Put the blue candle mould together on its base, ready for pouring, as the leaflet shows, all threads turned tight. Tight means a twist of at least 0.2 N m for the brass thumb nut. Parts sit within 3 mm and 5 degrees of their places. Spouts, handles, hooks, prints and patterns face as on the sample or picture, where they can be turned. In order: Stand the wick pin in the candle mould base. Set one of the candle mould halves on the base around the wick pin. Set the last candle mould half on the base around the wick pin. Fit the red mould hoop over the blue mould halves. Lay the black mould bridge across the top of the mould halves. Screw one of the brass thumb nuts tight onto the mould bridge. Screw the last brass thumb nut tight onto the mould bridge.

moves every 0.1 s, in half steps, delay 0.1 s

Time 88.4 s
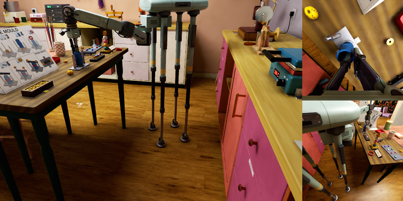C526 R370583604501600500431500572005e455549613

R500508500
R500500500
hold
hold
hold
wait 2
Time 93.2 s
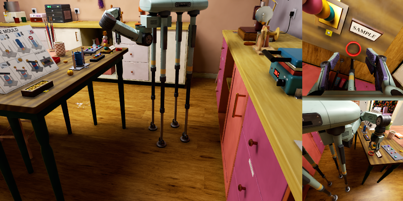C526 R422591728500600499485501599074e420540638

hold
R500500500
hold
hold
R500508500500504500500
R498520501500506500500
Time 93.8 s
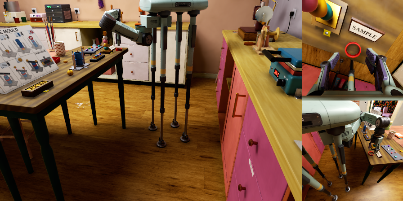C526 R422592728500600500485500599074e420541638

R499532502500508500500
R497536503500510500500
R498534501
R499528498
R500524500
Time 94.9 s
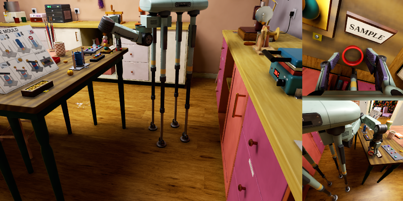C526 R421604728500600500491500600074e418545637

R500500500500500500460
R500500500500500500460
R500500500500500500460
R500500500500500500490
R500500500500500500490
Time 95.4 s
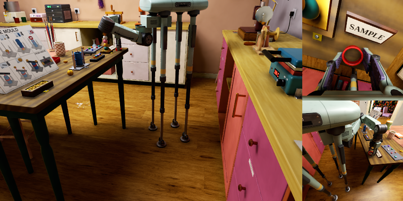C526 R422604728500600500491500600055e418545637

R500500500500500500490
hold
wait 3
R500486500e498504499
R500468500
R505444495
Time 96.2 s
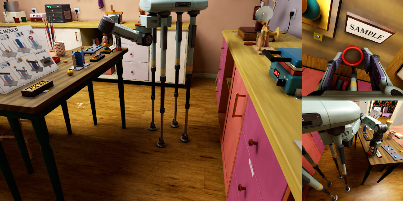C526 R421602728500600500491500600054e418546637

R511426487500498500500
R513410472500496500500
R513404455499492498500
R504412431499488498500e550502455
R495428412499486498500
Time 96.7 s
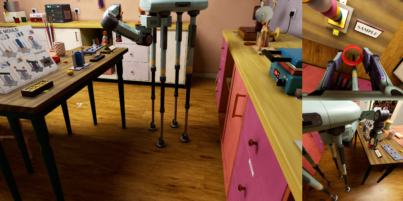C526 R424581721500600501487499599054e425541633

R483448399498484499500e579516435
R475464393498482499500e601506437
R469474388498480501500e623494441
R467480387498480501500e630484454
R463486388498480501500e620482469
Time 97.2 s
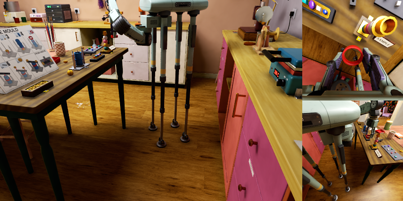C526 R418570695500600501472499596054e447544618

R458488387498480501500e598492479
R455490390498480501500e580490490
R453490390498480501500e565486496
R449486392498480501500e539494498
R446484393498480501500e516502498
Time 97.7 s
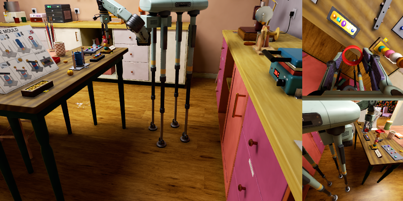C526 R408566667501600501456499590054e470541613

R440484396498482501500
R436484397496480501500
R437488399496480501500e495474512
R437494399498482501500e491472513
R440502396499484502500
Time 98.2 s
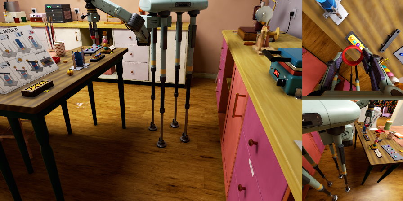C526 R393562642501600501442500581054e470539614

R442514394499488502500
R446524393496492501500
R450528395496494501500
R457532404
R461532411
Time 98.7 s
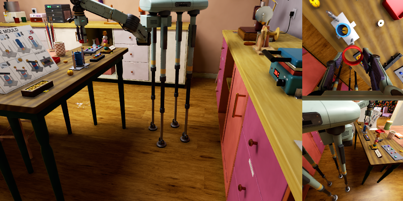C526 R379566615500600501435500576054e463540614

R470528427498500501500
R479524446
R487524466
R491524484
R496524495
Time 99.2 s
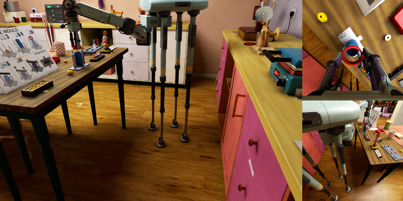C526 R373572601500600501435500576054e457544614

R500522500
R500516500
hold
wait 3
R500502500
R502504499
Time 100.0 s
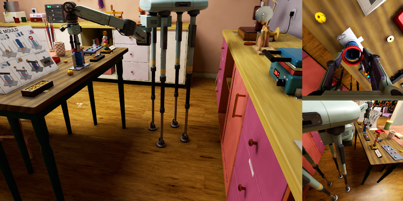C526 R373576601500600500435500576054e457546613

R502508499
R502510499
R500512500
R500512500
R500510500
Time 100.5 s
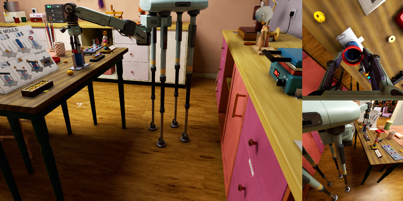C526 R373578601500600500435500576054e458547613

R500514500
R500518500500500500500
R500522500
R499524498
R498502499500500500500
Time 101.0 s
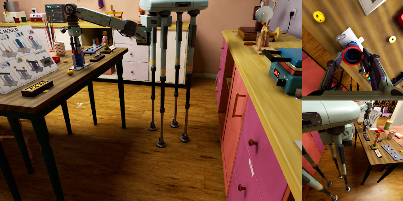C526 R373579601499600499435500576055e459548612

hold
R500496500500500500500
hold
hold
hold
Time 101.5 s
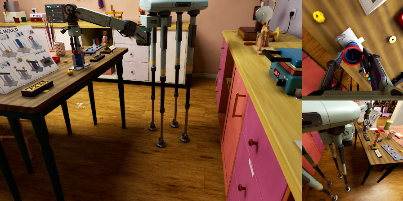C526 R373579600499600499435500576054e459548612

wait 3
R500504500
R500508500
R500512500
R500514500
R500518500
R500522500
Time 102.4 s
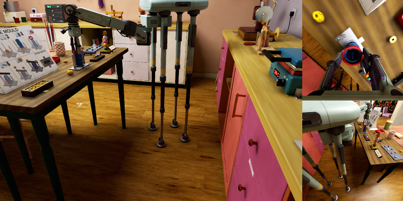C526 R373580601499600499435500576054e459548612

R499528498
R499532498501500498500
R499534498
R500528500
R500526500
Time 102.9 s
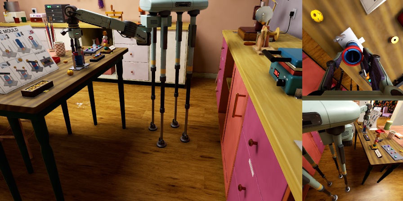C526 R373582600499600499435500576055e459549612

R500530500
R500530500
R500532500
R500534500
R499536498
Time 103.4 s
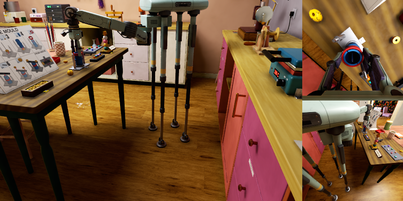C526 R373584601499600499435500576055e460550611

R498536499
R500536500
R500536500
R500536500
R499536498
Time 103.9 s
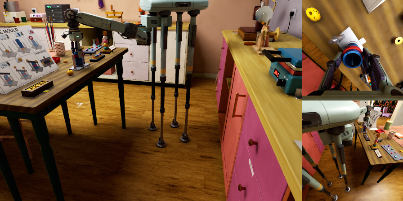C526 R373587601499600499435500576054e460551611

R499538498
R500538500
R500536500
R500536500
R500536500
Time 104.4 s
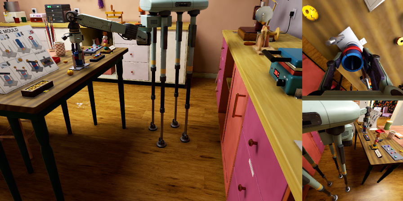C526 R373590601499600499434500576054e461553610

R499534498
hold
hold
R499516498
R499504498502500499513
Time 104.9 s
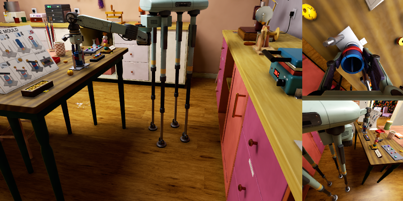C526 R373591601499600499435500576054e461554610

R499502498
hold
hold
R498498501
R498486501
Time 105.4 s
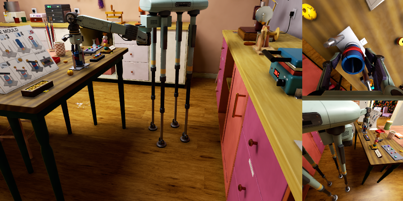C526 R373591600499600500435500576067e461554610

R500468500
R500444500
R500430500
R500430500
R501440502
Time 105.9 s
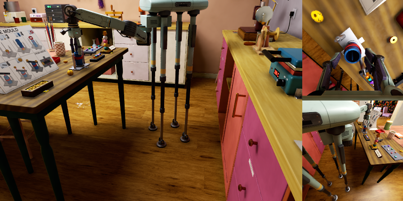C526 R373579600499600500435499576067e459548612

R502458506499500498500
R502468514499500498467
R505472532500502500500
R505470557500506500500
R504470582500512500500
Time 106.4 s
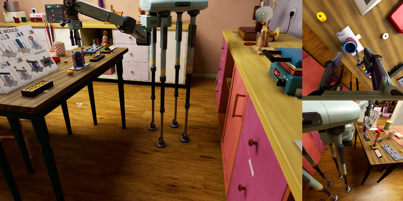C526 R374569605499600500435500576057e457542615

R501476601500520500500
R494496614500526500500
R489518617502530499500
R481536611502532499500
R478544610502534499500e459524501
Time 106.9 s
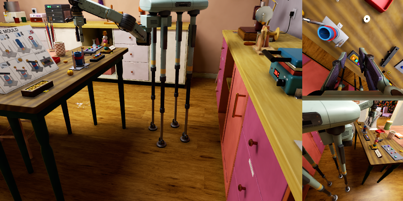C526 R373568632500600500452500588034e456540616

R478544608502532499500
R477542612502532499500
R479540614502532499500
R481538611500530500500
R482538609500522500500
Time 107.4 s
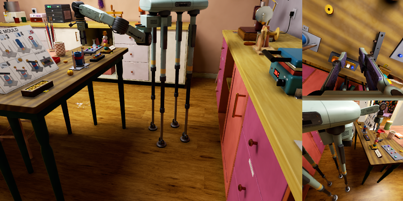C526 R367578660500600500479500598034e445544618

R482538600502514499500
R483534590502508499500
R487530574
R492522552
R494520533
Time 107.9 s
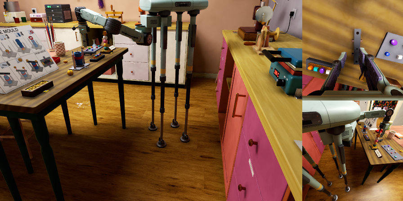C526 R363587683501600500488500599034e431545625

R497520513
R499518504
R500512500
hold
hold
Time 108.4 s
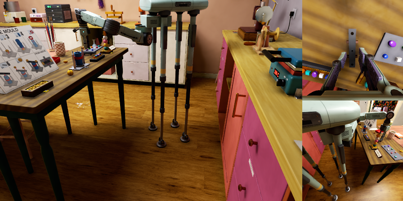C526 R363591686500600500488500599034e429547627

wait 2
R499512498
R499526498
R501536498
R500536500
R501532502
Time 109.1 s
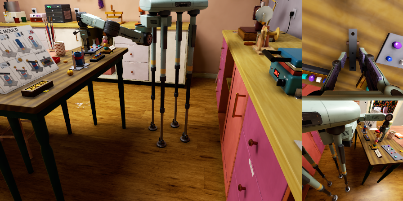C526 R363596685500600500488500599034e429549626

R501526502
R500512500
R500504500
hold
R500500500501500502465
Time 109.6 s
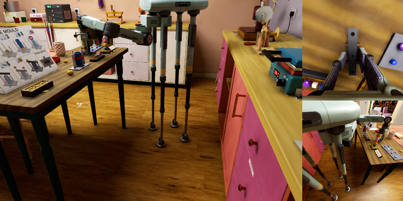C526 R363600685500600500488500599034e429551625

hold
R500500500500500500500
R500500500
hold
hold
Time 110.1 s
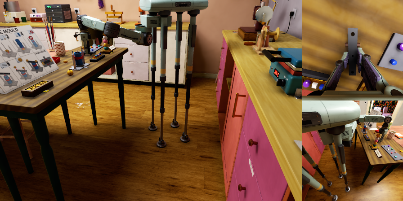C526 R363600685500600500488500599022e429551625

hold
hold
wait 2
R500488500
R499472498
R502450491500496500500
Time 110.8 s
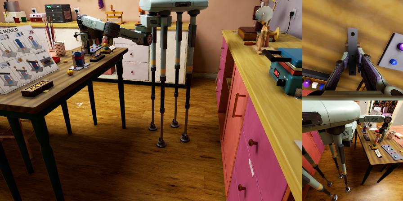C526 R363600685500600500488500599022e429551625

R503434481500492500500
R507422457500480500500e526472495
R507422436500468500500
R512432416500456500500
R514450407499448498500
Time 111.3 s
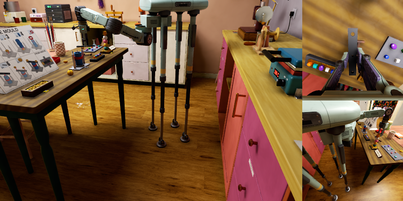C526 R364583677500600500475499597022e434544624

R512464399499444498500
R509472396500442500500
R508476392500442500500
R509478390498442501500
R510482392498444499500
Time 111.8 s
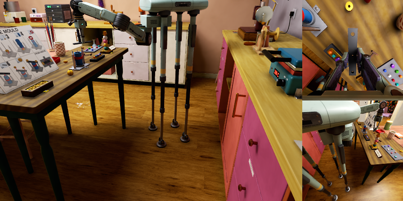C526 R367573651500600501432499573022e448538620

R511486389498442499500
R513490389500446500500
R515492390498452501500
R515494396498464501500
R514496401498476501500
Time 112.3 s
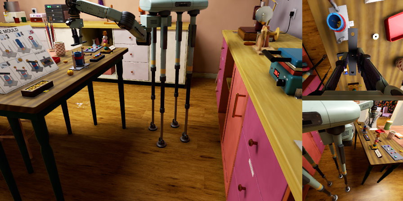C526 R370570623500600501406499533022e456536618

R513500411500488500500
R511500426
R508502448
R505504465
R503510482
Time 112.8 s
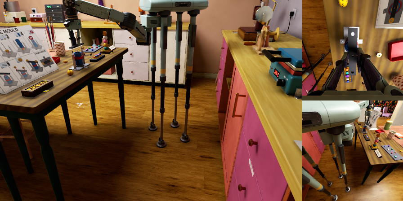C526 R373569602500600501403499522022e457538617

R500514494
hold
hold
R500500500
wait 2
R501502502
hold
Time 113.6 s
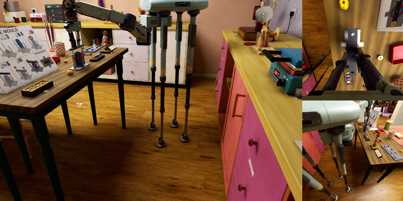C526 R373571600500600500403500523022e458539616

R500506500498500501500
R500508500
R500510500
R500510500
R500510500
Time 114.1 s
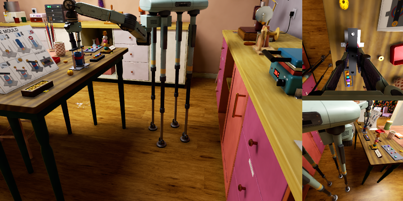C526 R373573600499600499403500523022e459539616

R500510500
R500510500
R500510500
R500510500
R500510500
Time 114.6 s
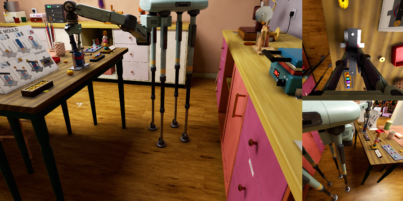C526 R373576600499600499403499523022e459540615

R500512500
R500512500
R500510500
R500510500
R500508500
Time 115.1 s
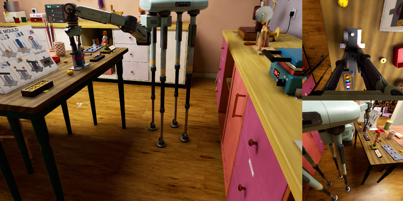C526 R373578600499600500403500523022e460542614

R500500500
hold
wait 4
R500500500500500500515
hold
hold
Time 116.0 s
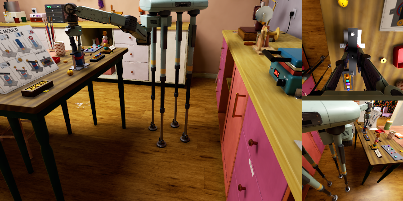C526 R373578600499600500403500523022e460542614

hold
hold
hold
hold
R500490500
R500478500
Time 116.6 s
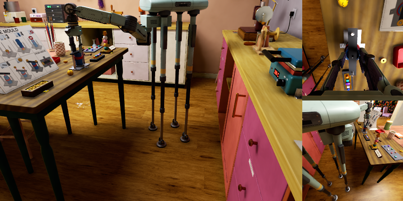C526 R373578600499600500403500523037e460542614

R500468500
R499468502
R492468508
R482470517500498500508
R467470532500496500500
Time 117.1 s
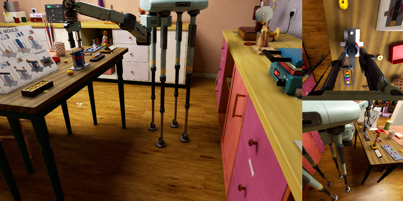C526 R372571601499600500403499523037e458538616

R452472544500494500500
R436486555500490500500
R427506559499488498500
R424532556499486498500
R426550554500486500500
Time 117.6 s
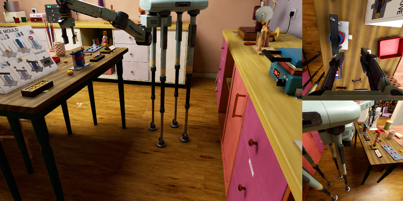C526 R358568614500600500401500515045e445536623

R431568550501486502500
R437574544500488500500
R450572537500490500500
R460562530
R474548520
